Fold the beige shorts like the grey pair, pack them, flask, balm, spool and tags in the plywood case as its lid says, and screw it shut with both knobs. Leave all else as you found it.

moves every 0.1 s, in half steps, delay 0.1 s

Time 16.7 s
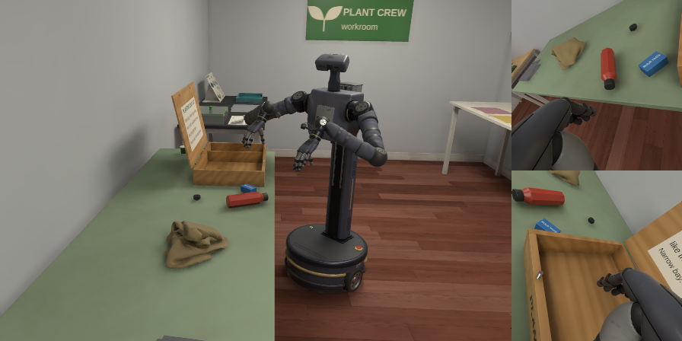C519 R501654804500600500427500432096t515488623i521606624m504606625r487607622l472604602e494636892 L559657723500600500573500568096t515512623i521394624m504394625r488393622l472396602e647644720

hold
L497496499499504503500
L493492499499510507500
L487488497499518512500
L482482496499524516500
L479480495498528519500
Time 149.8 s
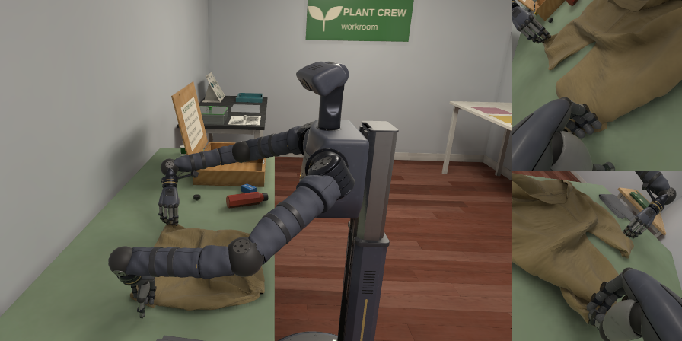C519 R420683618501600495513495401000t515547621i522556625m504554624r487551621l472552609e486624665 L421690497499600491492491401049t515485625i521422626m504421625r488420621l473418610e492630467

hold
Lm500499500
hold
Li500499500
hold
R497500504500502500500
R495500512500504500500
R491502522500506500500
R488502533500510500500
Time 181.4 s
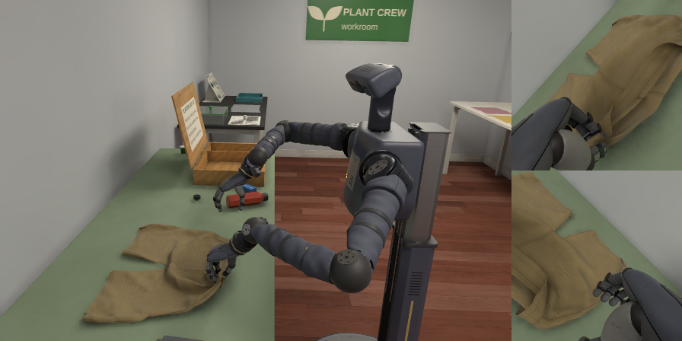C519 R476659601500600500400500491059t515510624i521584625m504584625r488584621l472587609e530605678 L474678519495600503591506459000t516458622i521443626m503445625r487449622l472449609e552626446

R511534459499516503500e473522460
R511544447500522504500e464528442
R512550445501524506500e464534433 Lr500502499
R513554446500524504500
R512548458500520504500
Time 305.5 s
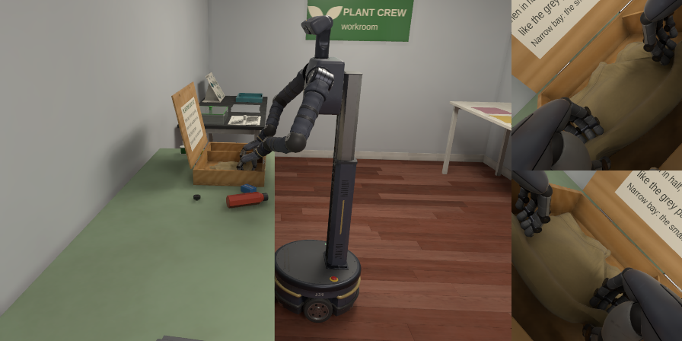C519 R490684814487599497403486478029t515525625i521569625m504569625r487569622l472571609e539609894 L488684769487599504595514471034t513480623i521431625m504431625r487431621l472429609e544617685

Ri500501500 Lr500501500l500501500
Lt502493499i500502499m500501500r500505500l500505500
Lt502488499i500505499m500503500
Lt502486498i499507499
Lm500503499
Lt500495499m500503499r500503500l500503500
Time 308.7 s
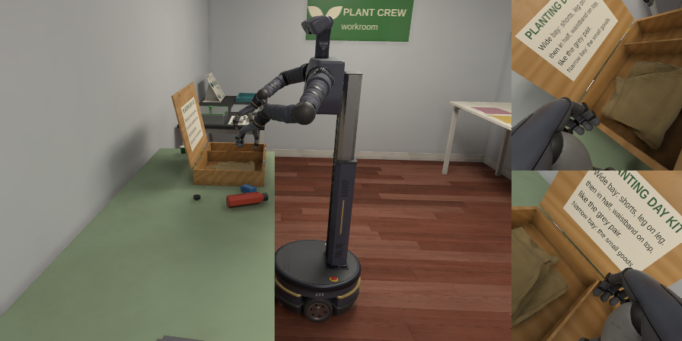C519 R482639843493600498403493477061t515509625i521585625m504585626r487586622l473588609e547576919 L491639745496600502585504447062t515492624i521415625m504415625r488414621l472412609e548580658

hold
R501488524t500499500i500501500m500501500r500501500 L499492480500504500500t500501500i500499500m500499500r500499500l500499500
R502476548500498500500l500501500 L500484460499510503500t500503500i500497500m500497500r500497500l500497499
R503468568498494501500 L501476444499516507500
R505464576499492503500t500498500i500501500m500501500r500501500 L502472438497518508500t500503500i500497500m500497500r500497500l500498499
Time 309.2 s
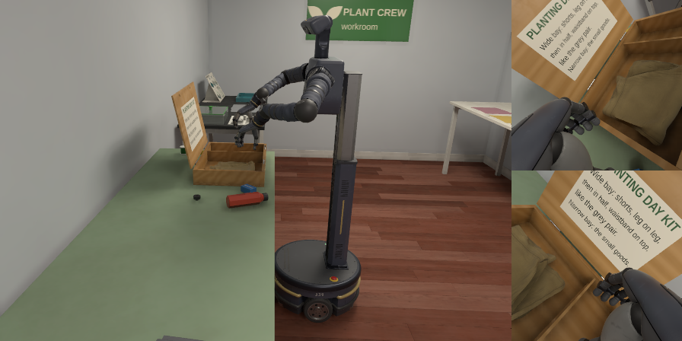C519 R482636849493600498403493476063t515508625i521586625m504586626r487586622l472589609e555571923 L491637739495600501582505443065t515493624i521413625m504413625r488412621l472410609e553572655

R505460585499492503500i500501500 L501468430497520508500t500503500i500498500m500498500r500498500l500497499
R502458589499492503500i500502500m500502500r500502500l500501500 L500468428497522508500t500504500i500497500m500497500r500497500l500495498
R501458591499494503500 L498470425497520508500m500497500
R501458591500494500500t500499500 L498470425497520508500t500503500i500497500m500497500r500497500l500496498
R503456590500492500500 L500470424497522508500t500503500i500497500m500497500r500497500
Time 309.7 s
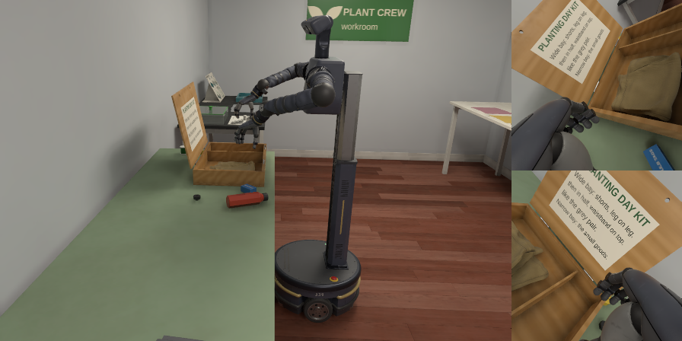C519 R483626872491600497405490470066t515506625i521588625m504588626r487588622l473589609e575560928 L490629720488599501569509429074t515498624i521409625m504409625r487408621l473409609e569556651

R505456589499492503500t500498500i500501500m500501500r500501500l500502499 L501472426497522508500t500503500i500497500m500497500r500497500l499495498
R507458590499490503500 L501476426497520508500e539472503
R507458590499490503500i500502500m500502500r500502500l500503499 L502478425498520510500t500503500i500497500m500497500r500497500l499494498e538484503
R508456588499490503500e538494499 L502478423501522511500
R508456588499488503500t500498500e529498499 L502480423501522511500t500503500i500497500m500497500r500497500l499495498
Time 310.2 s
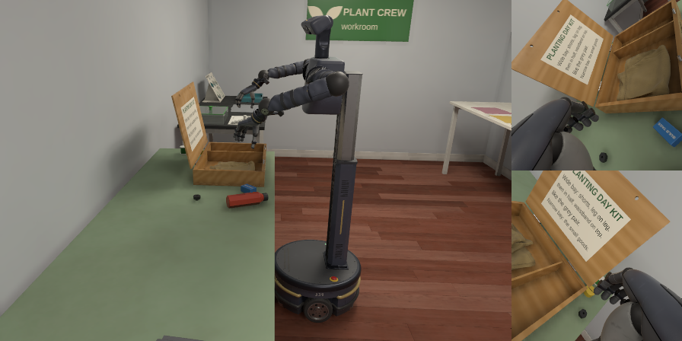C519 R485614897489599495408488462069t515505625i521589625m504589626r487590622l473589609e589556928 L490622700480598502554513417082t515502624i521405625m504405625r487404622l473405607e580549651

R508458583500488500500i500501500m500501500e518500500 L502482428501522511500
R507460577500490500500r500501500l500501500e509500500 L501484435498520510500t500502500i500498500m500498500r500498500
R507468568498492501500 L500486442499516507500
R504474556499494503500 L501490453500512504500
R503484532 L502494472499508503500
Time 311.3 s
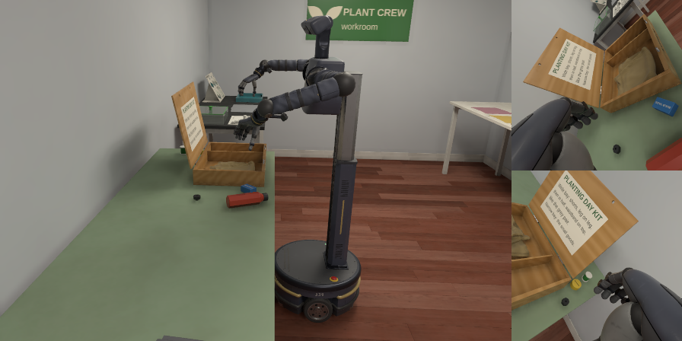C519 R487602920487599493412486454072t515503625i521590625m504590626r487591622l473591609e591556927 L490617680471596507535517408088t515505624i521401625m504402625r487401622l472401605e583550651

R500512500e498514501 L500512500e500508500
R500524500e498528501 L500524500e500522500
R500536500e498538501 L500536500e502536499
R500546500e498536501 L500546500e500538500
R500548500e498536501 L500548500e497538499
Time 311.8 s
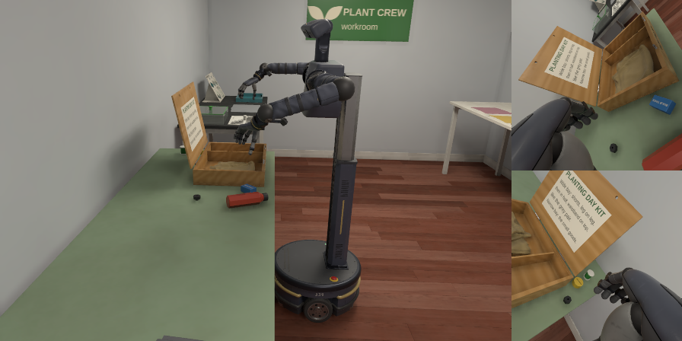C519 R487610920487599493412486454072t515503625i521590625m504590626r487591622l473591609e591563927 L490625680471596507535517408088t515505624i521401625m504402625r487401622l472401605e583556651

R502540499e498536501 L500540500e500536500
R500532500e500536500 L500532500e503534501
R500536500e498538501 L500534500e503538501
R500542500e498542501 L500542500e502542499
R500538500e500540500 L500540500e502540499
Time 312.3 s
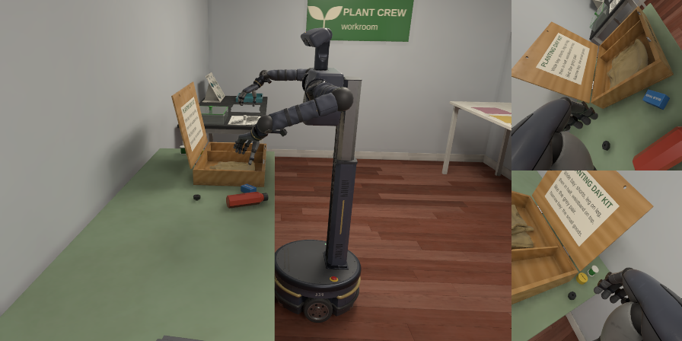C519 R487621920487599493412486454072t515503625i521590625m504590626r487591622l473591609e591573927 L490635680471596507535517408088t515505624i521401625m504402625r487401622l472401605e583566651

R500532500e500534500 L500534500e500532500
R502530499e498530501 L502530499e503530501
R500534500e498532501 L502534499e501534502
R500542500e498540501 L500540500e500540500
R500542500e498544501 L500542500e500542500
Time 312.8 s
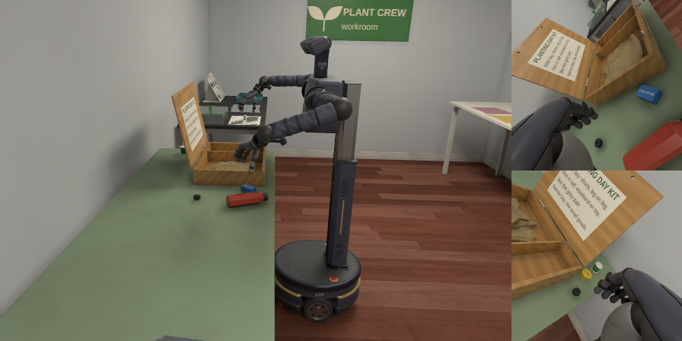C519 R487631920487599493412486454072t515503625i521590625m504590626r487591622l473591609e591583927 L490645679471596507535517408088t515505624i521401625m504402625r487401622l472401605e583576651

R500538500e500542500 L498538501e502540499
R500536500e500536500 L500536500e503536501
R500536500e498538501 L500536500e502538499
R500534500e498538501 L500534500e503536501
R500524500e500538500 L500526500e504534500
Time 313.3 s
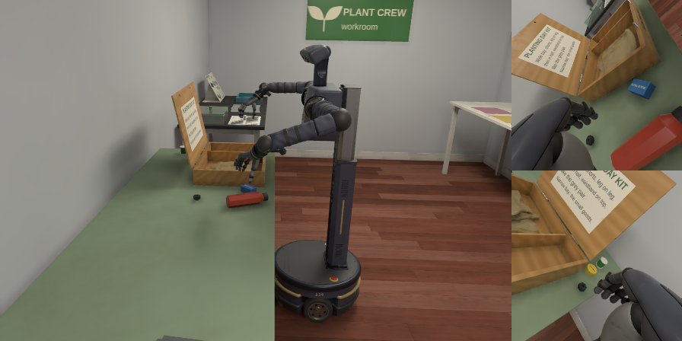C519 R487640920487599493412485454072t515503625i521590625m504590626r487591622l473591609e591593927 L490655680471596507535517408088t515505624i521401625m504402625r487401622l472401605e583586651

R502514499e500524500 Le505522502
hold
hold
L500502500
hold
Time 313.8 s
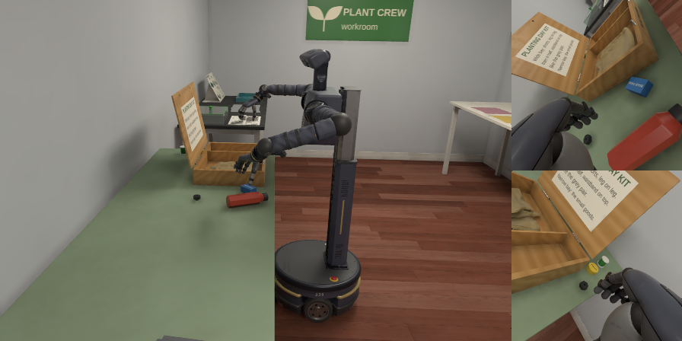C519 R487642920487599493412486454072t515503625i521590625m504590626r487591622l473591609e591596927 L490657679471596507535517408088t515505624i521401625m504402625r487401622l472401605e583589651

hold
L500510504
L500520509
L498530514
L499538516
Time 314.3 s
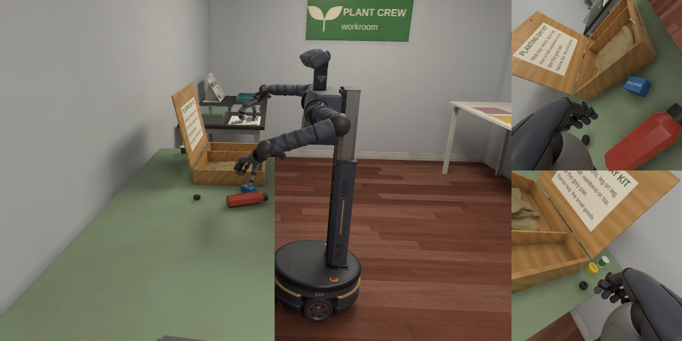C519 R487642920487599493412486454072t515503625i521590625m504590626r487591622l473591609e592596927 L490661681471596507535517408088t515505624i521401625m504402625r487401622l472401605e582590651

L498542519
L498544519
L498544519
L499546516i500501500
L498548514
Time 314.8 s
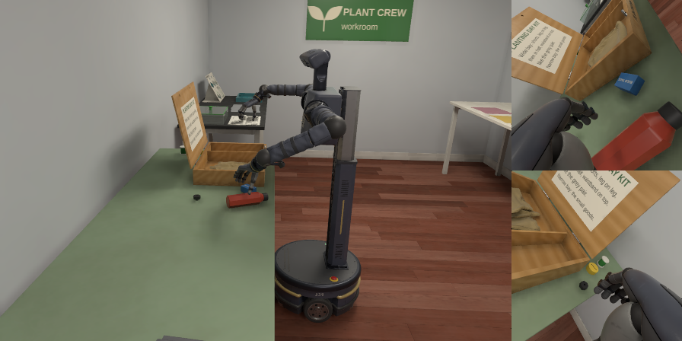C519 R487642920487599493412486454072t515503625i521590625m504590626r487591622l473591609e592596927 L489672686472596507535517408088t515505624i521402625m504402625r487401622l472401605e577593651

L499548512t500499500
L500546509
L500544504
L502540504
L502534504
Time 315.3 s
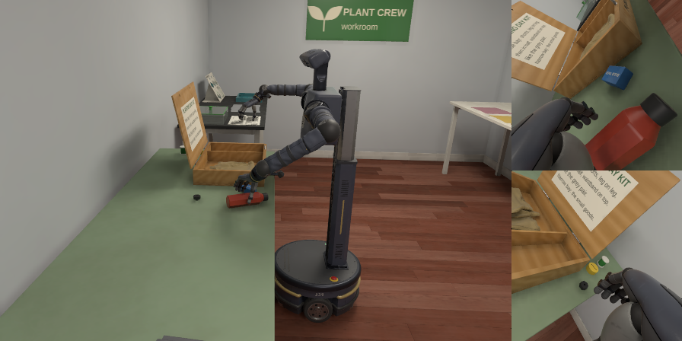C519 R487642920487599493412486454072t515503625i521590625m504590626r487591622l473591609e592596927 L489685688472596507535517408087t515504624i521402625m504402625r487401622l472401605e572597650

L501522502
hold
hold
hold
Lt500493500i500506500m500506500r500506500l500505502
Lt500490500i500509500m500508500l501508503
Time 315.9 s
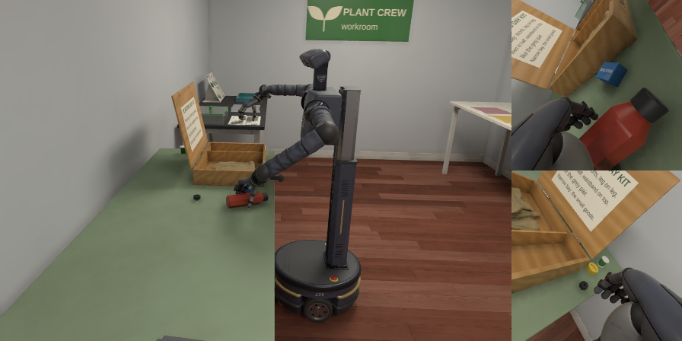C519 R487642920487599493412486454072t515503625i521590625m504590626r487591622l473591609e592596927 L489687688471596507535517408084t515503624i521404626m504403625r487402622l472402606e570598650

Lt500490501i500504501m500503500r500506500l500505502
Lt500497500i500502500m500503500r500503500l500499500
Lt500497500i500504500m500505500r500505500l500504501
Li500502499m500505500r500505500
Li500503500m500505500r500505500
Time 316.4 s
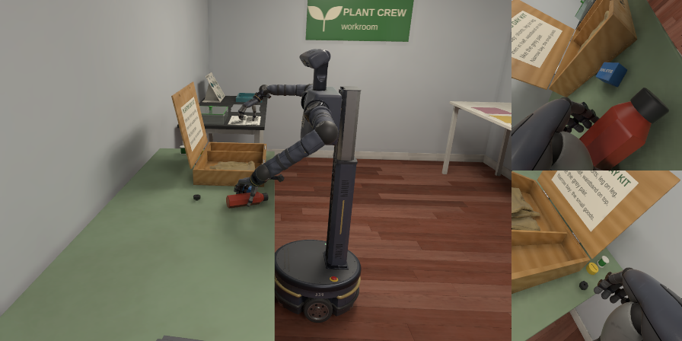C519 R487642920487599493412486454072t515503625i521590625m504590626r487591622l473591609e592596927 L489687689471596507535517408066t515493624i521412626m504412625r487411622l472411609e570598650

Lt500494500i500502500m500502500
Lt501483499i500508500m500504500r500504500l500503500
Lt501477498i500511500m500505500
Lt501485499i500507500m500503500
Lt501478496i500512499m500507499r500504500
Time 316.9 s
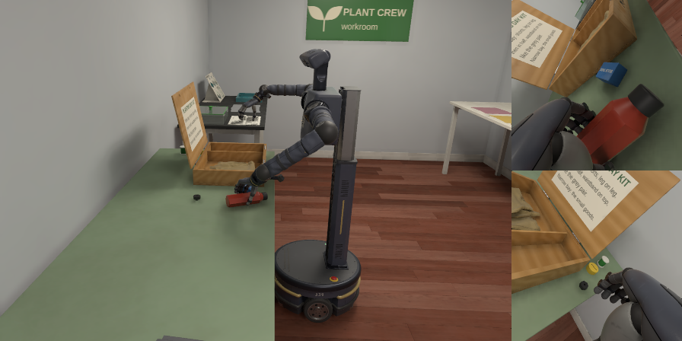C519 R487642920487599493412486454072t515503625i521590625m504590626r487591622l473591609e592596927 L489687688471596507535517408054t515484625i521415626m504414625r487415622l473415609e570598650

Lt501476495i500514499r500505500
Lt502471493i500519498m501513498l500502500
Li499520497l500506500
hold
L500500500t501470492m500512498
Li500518498r501504500
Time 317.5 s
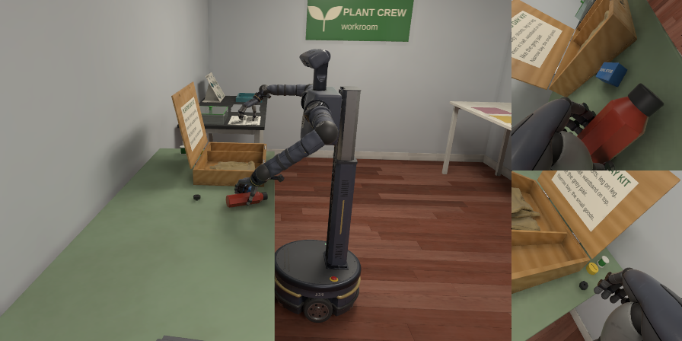C519 R487642920487599493412486454072t515503625i521590625m504590626r487591622l473591609e592596927 L489687689471596507535517408053t516484625i521417625m504416625r487416622l472420609e570598650

hold
L500496500
L500484500
L500472500
L500468500
R501500502 L500466500t500470492
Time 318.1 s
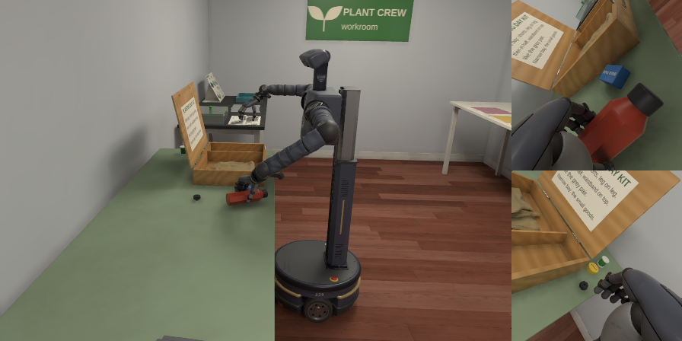C519 R487642920487599493412486454072t515503625i521590625m504590626r487591622l473591609e592596927 L489683688471596507535517408053t516484624i521417625m504416625r488416622l472421609e572596650

L500466500
L500472500
L500484500
hold
hold
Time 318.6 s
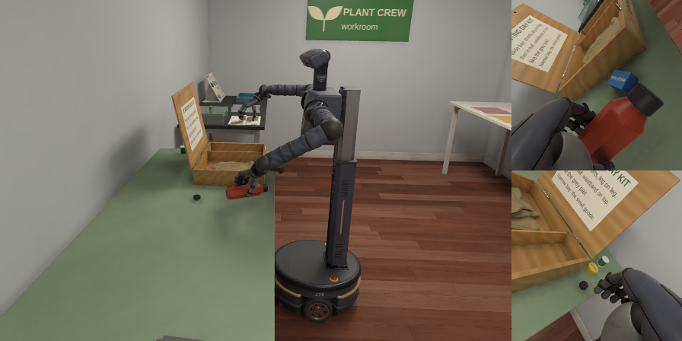C519 R487642920487599493412486454072t515503625i521590625m504590626r487591622l473591609e591596927 L489677688471596507535517408053t516484624i521417625m504416625r488416622l472421609e575594650

L498472510
L496446520
L495434530
L492434538t499470492
L489440553503500501500
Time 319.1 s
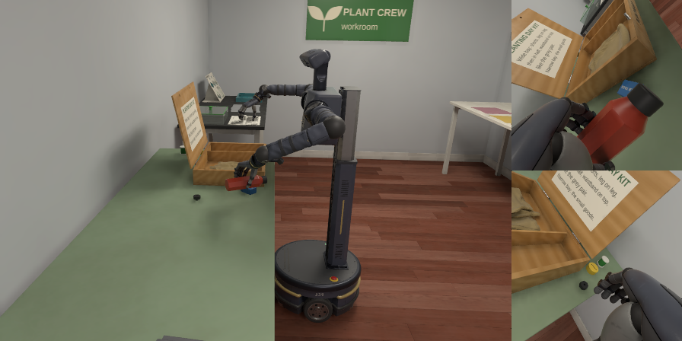C519 R487642920487599493412486454072t515503625i521590625m504590626r487591622l473591609e591596927 L488665694471596507535517408053t516485624i521417625m504416625r488416622l472421609e578592651

L486450565503502501500
L483460578500504500500
L482466585500504500500
L482472594
L482476598503504501500
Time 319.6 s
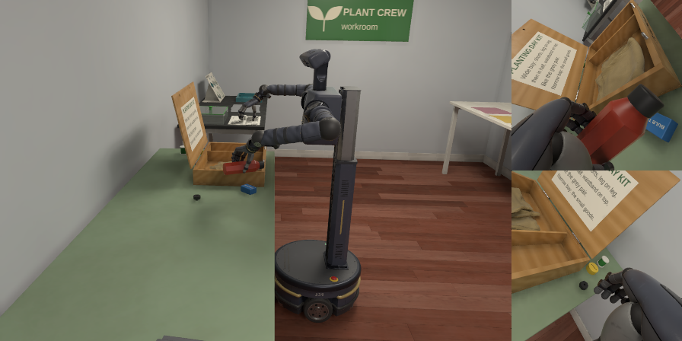C519 R487642920487599493412486454072t515503625i521590625m504590626r487591622l473591609e591596927 L484655715471596508533517407053t515485624i521417625m504416625r488416622l472421609e570595651

L481478599
L481480599500504500500
L479482600500504500500e415536518
L479484600500504500500e412534524
L479486600500504500500
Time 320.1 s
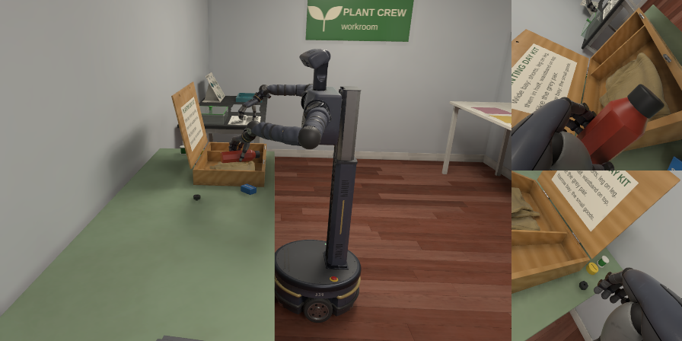C519 R487642920487599493412486454072t515503625i521590625m504590626r487591622l473591609e591596927 L478650742472595509529518406053t515485624i521417625m504416625r488416622l472421609e549605655

L481492599500504500500
L481494599500504500500
L479496600502504499500
L479498600501504502500
L479498600501504502500
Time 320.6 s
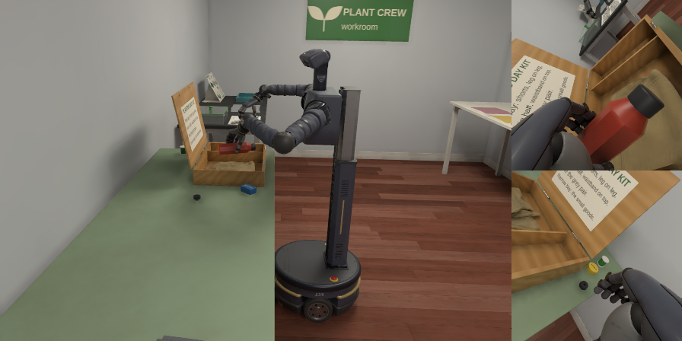C519 R487642920487599493412486454072t515503625i521590625m504590626r487591622l473591609e592596927 L473649769472596510525517405053t515485624i521417625m504416625r488416622l472421609e524615670

L479498600501504502500
L478498598500504500500e429512581
L478498598500506500500e434504583
L478498598t502470493r500504499
L479498600501504502500
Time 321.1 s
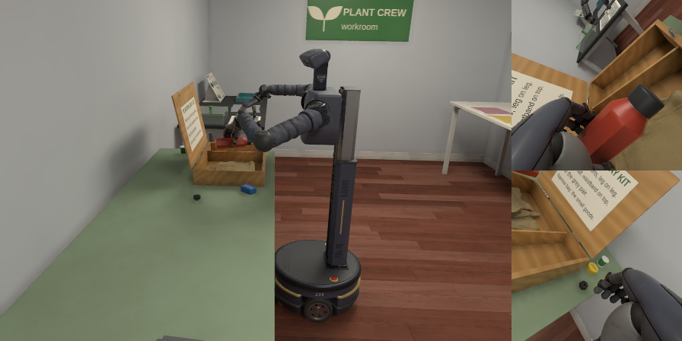C519 R487642920487599493412486454072t515503625i521590625m504590626r487591622l473591609e592596927 L467648797473596511521517404053t515485624i521417625m504416625r488416622l472421609e506618692

L479498600501504502500
L478500598501504502500
L478500598501504502500
L478502598502506499500
L478504598
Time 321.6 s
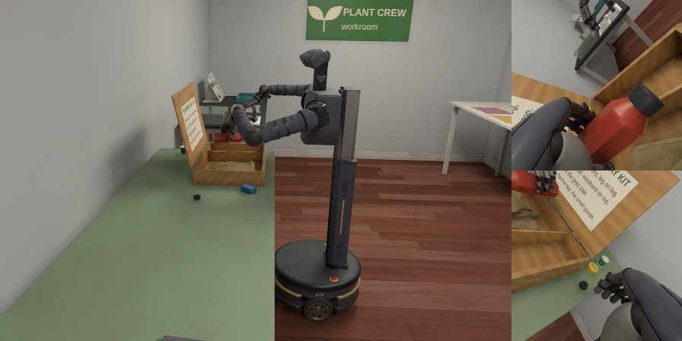C519 R487642920487599493412486454072t515503625i521590625m504590626r487591622l473591609e592596927 L462649824473596512517517403053t515485624i521417625m504417625r488417621l472421609e496619718

L478508598501504502500
L479512596501504502500e492492596
L479518591501506502500
L481524586e504488588
L484532575501504502500e505478576
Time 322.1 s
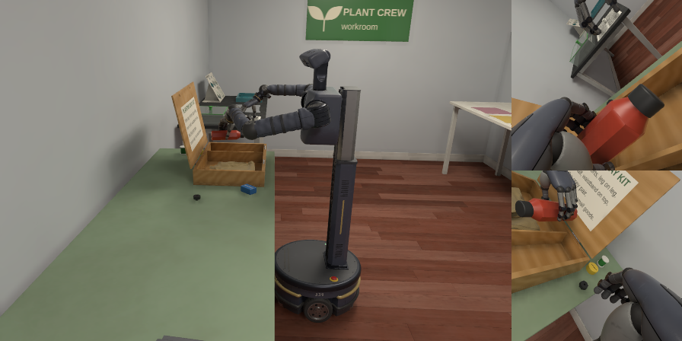C519 R487642920487599493412486454072t515503625i521590625m504590626r487591622l473591609e592596927 L456653849474596513513517402053t515485624i521417625m504417625r488417621l472421609e495617744

L484534562e506476569
L487540549e512496559
L490540538503500501500e515512548
L495528521
L497508504
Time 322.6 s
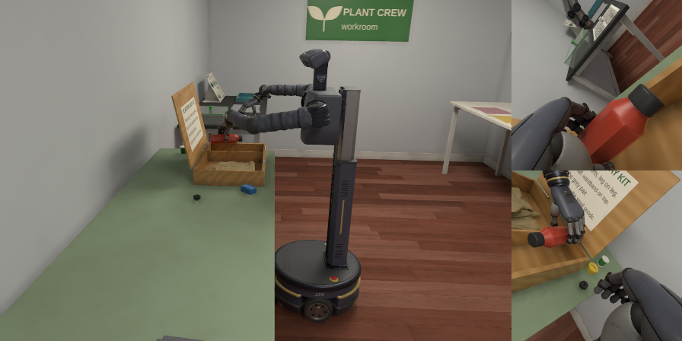C519 R487642920487599493412486454072t515503625i521590625m504590626r487591622l473591609e592596927 L454663862474595514512517402053t515485624i521417625m504417625r488417621l472421609e498616759

hold
hold
hold
hold
L498506501
